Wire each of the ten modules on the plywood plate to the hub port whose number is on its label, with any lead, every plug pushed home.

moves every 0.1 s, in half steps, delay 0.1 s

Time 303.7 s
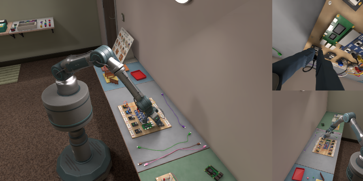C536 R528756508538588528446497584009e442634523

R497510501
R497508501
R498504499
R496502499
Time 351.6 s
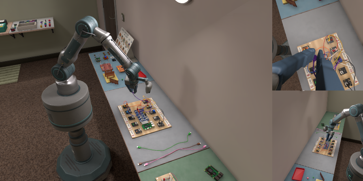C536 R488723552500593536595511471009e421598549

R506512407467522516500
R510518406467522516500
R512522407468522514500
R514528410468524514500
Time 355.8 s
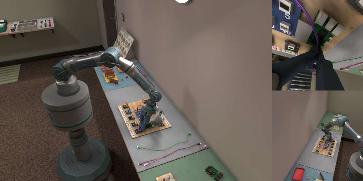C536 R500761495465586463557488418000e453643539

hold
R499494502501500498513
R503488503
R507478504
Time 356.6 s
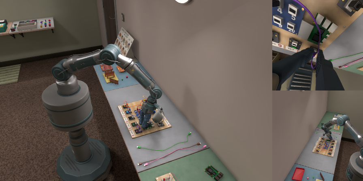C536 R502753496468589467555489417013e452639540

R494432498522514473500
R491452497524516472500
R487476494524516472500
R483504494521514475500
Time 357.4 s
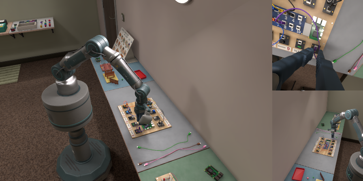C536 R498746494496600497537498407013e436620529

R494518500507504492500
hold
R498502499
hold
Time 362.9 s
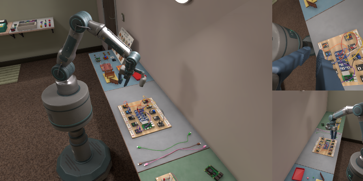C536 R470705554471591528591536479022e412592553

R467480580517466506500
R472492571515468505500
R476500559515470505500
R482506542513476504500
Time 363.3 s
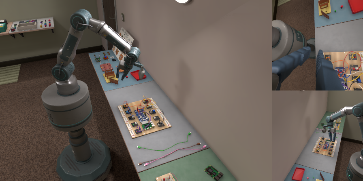C536 R464702570461587530592540505022e412591559

R487512527509482503500
R491512514508488503500
R494512506506492502500
R497506501502496501500
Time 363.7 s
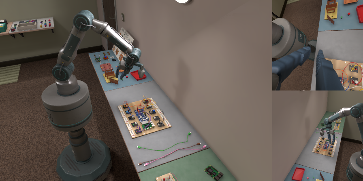C536 R462704575455584530589541519022e415593562

hold
hold
hold
B500499500
B498495500
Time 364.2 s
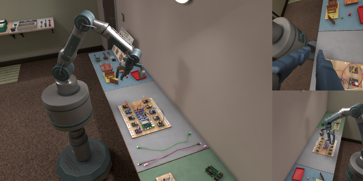C536 R462705575454584529589541520022e416594562

B495489500
B492482500
B490476500
B488470500
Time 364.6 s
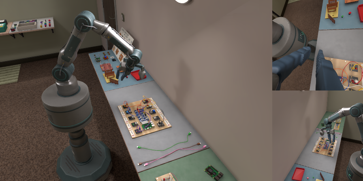C536 R463705571454584529589541520022e418594558

B486465500
B484460500
B481455500
B479449500
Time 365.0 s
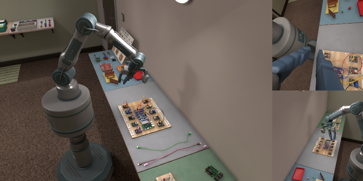C536 R468705558454584529589541520022e423594544

B477445500
B476441499
B474437499
B473434500
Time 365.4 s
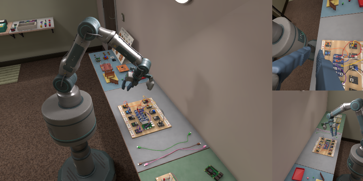C536 R477705536454584530589541520022e431594523

B472431500
B471430500
B470428500
B469427500
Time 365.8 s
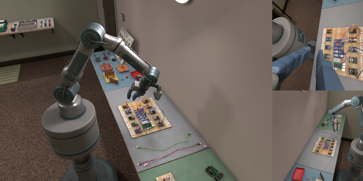C536 R487705508454584530589541520022e441594495

B469425500
B469425499
B470426500
B470428500
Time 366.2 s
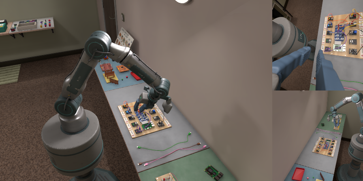C536 R498705478454584530589541520022e452594465

B471429500
B471431499
B473433500
B474436500
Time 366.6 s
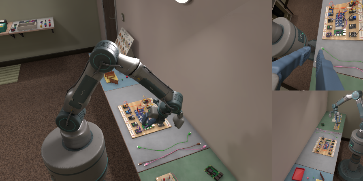C536 R509705449454584530589541520022e463593436

B475440500
B476444499
B478448500
B481453500
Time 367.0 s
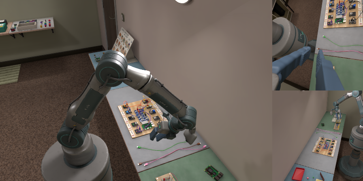C536 R518705425454584530589541519022e472593412

B483458500
B485463500
B487468500
B490475500
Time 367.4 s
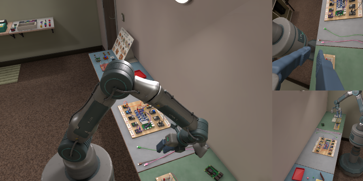C536 R525705407454584530589541519022e479593394

B492481500
B494487500
B497493500
hold
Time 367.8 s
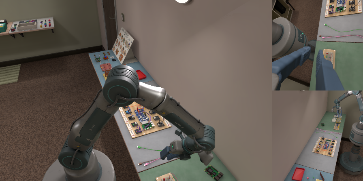C536 R528705398454584530589541519022e482593385

hold
hold
hold
hold
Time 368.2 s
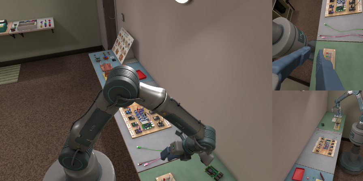C536 R528705398454584530589541519022e482593385

hold
hold
R497502501
R498512499e502516501
R496526499e502532501
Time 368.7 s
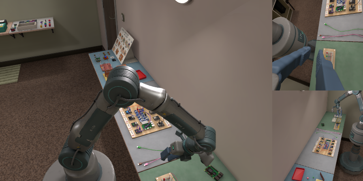C536 R528706398454584530589541519022e482594385

R496540499e502544501
R496548501e506548500
R497554501e509550499
R497550501e506548500
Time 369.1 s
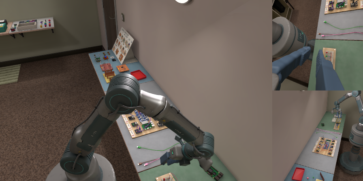C536 R528715398454584530589542520022e483601385

R498542499e502546501
R498540499e500546500
R498540499e500548500
R497544501e502548501
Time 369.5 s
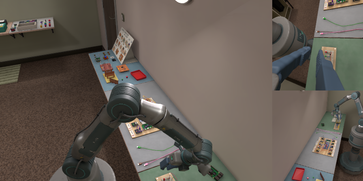C536 R528724398454584530589541519022e483610385

R496542501e502546501
R496542501e502546501
R498540499e502546501
R498542499e503548499
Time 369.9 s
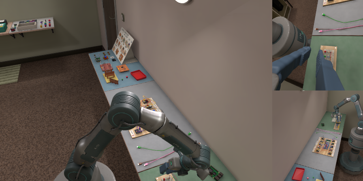C536 R528733398454584530589541519022e483619385

R498538499e500546500
R496528501e496540501
hold
hold
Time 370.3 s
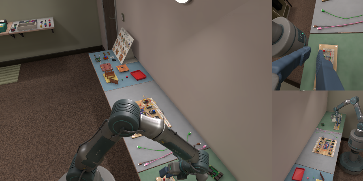C536 R528740398454584530589541519022e482628385

hold
R498500499
hold
hold
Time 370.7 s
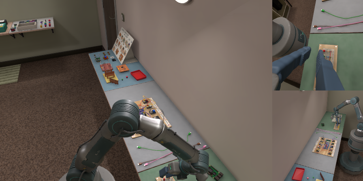C536 R528740398454584530589541519022e482629385

R495498503504496499500
R491498508508492501500
R485498518514486503500
R479500531518482502500
R470504545524478504500
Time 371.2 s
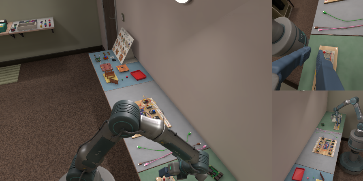C536 R527740399452582531587541526022e483629385

R461508552526474504500
R458512562528472503500
R457514566527474503500
R456516569528474503500
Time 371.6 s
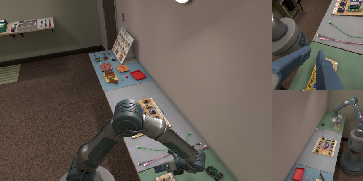C536 R520742409444575536580537548022e485631388

R456516569528474505500
R457518570528474505500
R461518573527474503500
R462518574528474503500
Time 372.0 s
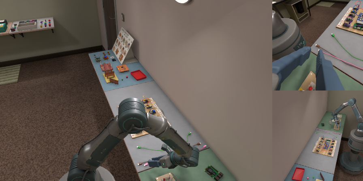C536 R512746423435566538568528568022e489634394

R462518574528474503500
R464518575528474505500
R466518575526474504500
R469520574528474503500
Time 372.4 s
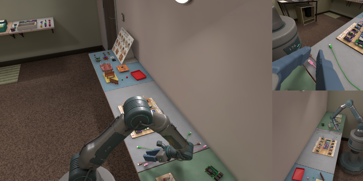C536 R505750438427557536553515583022e494639403

R472520571528476503500
R475520570528476503500
R478518566526476504500
R480516559524476504500
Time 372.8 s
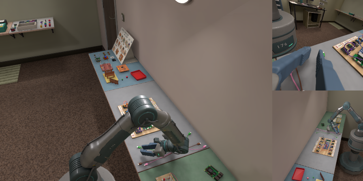C536 R499754453419549532536500593022e499646414

R482516547522478503500
R487512533520484503500
R489508521516488501500
R494502513512490502500
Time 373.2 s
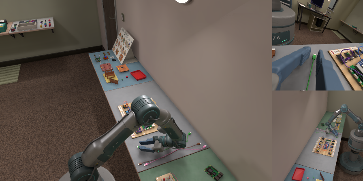C536 R496758463413542526522486597022e502654423

R494502506506494500500
hold
R498498499502500501500
hold
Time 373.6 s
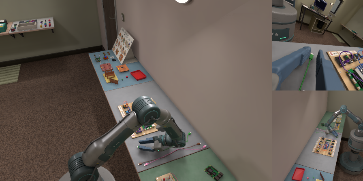C536 R495759465412540524517480597022e503655425

R498498499500500500500
hold
R492504497500502500493
R486514497500506500500
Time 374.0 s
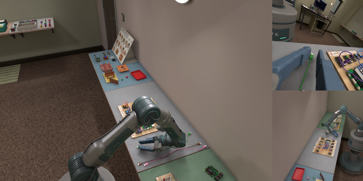C536 R495758464411540524517480597022e503656425

R482520496499508497500
R484518497
R491512497
R494508500
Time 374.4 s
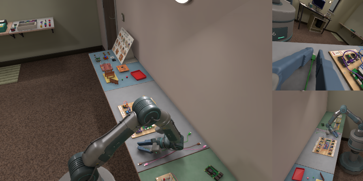C536 R493762464413540527521480596015e503656424

R497504501
R497506501
R497506501502500501493
hold
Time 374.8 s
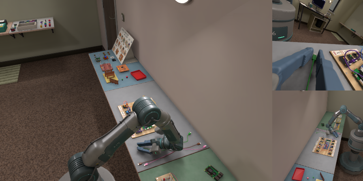C536 R493763464413540527521481596014e504656425

hold
R497504503501500498500
hold
R497502503501500498497
hold
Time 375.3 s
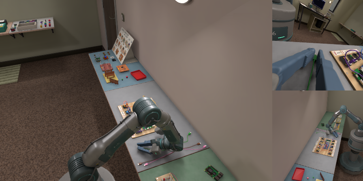C536 R493763463412540527521481596010e504657425

R497496503
R499490502
R504476499
R508466496
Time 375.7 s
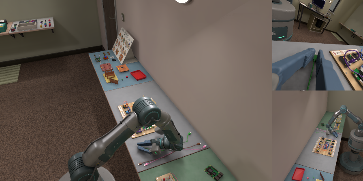C536 R493763464412540527521481596009e504656425

R507472498
hold
hold
hold
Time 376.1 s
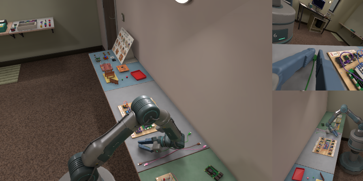C536 R494758463413540527521480596009e502654423

hold
R501482498502498494500
R504462499502496488500
R509442505501494479500
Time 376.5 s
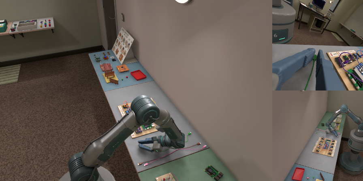C536 R495756463413542527519479596009e502653423

R510430514501492473500
R517418531503492465500
R521412545505490461500
R525412559505490461500
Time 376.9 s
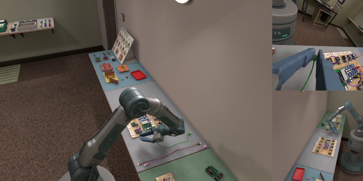C536 R498742467422558523510475596009e490640421

R528418568505490461500
R530428573505490461500
R531438578505490461500
R531450578505490461500
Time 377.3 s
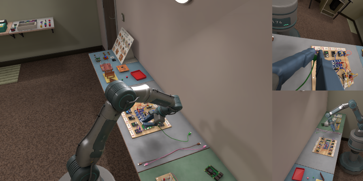C536 R503727481439577520495472596009e476631421

R531462578505490461500
R527476577505490460500
R522490573505490460500
R516502566505492460500
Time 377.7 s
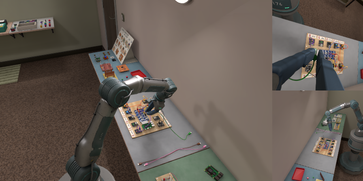C536 R509720497460590518480472594009e470629425

R511514561505492460500
R504526556505490460500
R498536550505490460500
R494546544505490460500
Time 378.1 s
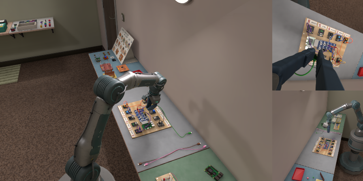C536 R511724509484597519467477591009e464628429

R492552537505490460500
R489562532505490460500
R486568529505490460500
R485570525504492463500
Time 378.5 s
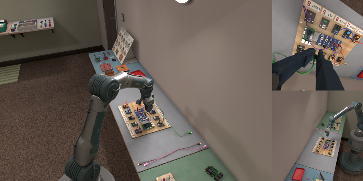C536 R510735517510597522455485588009e458628433

R488568523503492467500
R492564518503492473500
R492554516503494478500
R495538509503496484500
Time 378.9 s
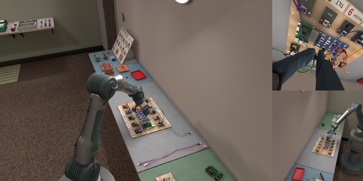C536 R508749523529593525448493585009e455630439

R496524507
R500512500501500496500
hold
hold
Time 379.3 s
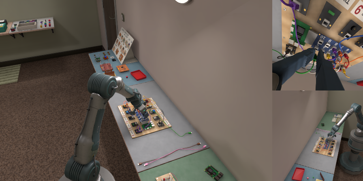C536 R507754524534591526447496585009e454632443

R499496497
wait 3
R502498494
hold
hold
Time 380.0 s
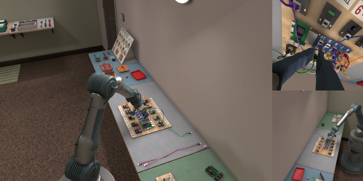C536 R507754524534591526447496585009e454632443

R501496498
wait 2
R497508497
R492518497
R492520497503502499500
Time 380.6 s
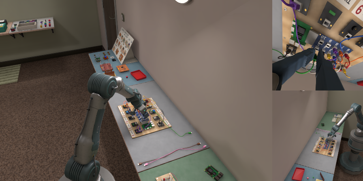C536 R507754524534590526447496585009e454632443

R497514497
R499510496
R501510496
R499506496
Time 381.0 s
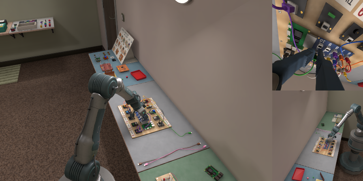C536 R507758524535590527448495585009e455634445

R499502496
R500502500
R501504503499500502495
R502506501
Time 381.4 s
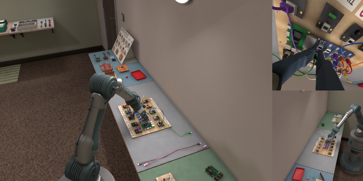C536 R507759524535590527448495585009e455634445

R503510499
R501516496504500501500
R503520497508500503500
R504522495
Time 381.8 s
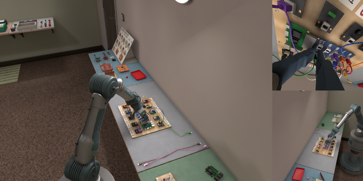C536 R507759524534590528447494585008e455634446

R504520495
hold
hold
R501510496
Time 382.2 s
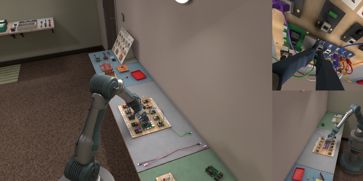C536 R507760524534589531447491584008e456635446

R499500497499500504510
R499498497499500502508
R498498499
hold
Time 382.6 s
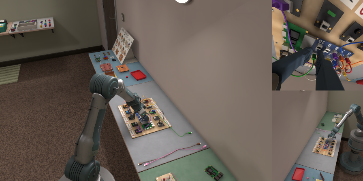C536 R507760525533589531447491585017e456634445

R499500496
R497492497
R493482496
R485464493
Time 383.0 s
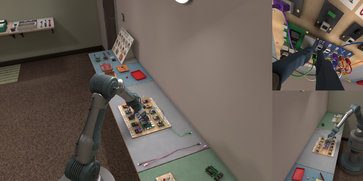C536 R506759524533589530447491585016e456634445

R482450490498498499506
R485432489492492497500
R493424489484484497500
R503422486479478495500
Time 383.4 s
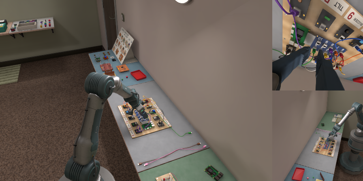C536 R504749523533590528444494583022e452630440

R510428484473474493500
R515436480471472492500
R520444479471472492500
R526454479471472492500
